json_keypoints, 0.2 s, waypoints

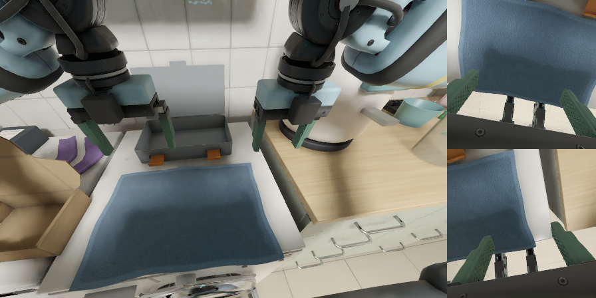R 428 -146 225, 4 0 -100, 0 -100 0, 77. L 444 127 234, 0 0 -100, 0 -100 0, 110. Base. Head -7 43. Camera 210 -10 425, 73 -9 -68, -12 -99 0
{"right": {"points": [423.2, -146.5, 345.3, 428.4, -97.8, 225.5, 428.4, -194.6, 225.3]}, "left": {"points": [443.3, 126.9, 353.6, 443.7, 61.8, 233.7, 443.6, 191.8, 233.5]}, "base": [0.0, 0.0, 0.000], "head": [-0.117, 0.749]}

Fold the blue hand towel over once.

{"right": {"points": [466.2, -143.6, 316.0, 476.1, -99.9, 196.7, 475.4, -185.7, 196.0]}, "left": {"points": [434.2, 124.0, 351.6, 434.3, 61.3, 231.7, 434.3, 186.3, 231.5]}, "head": [-0.119, 0.749]}
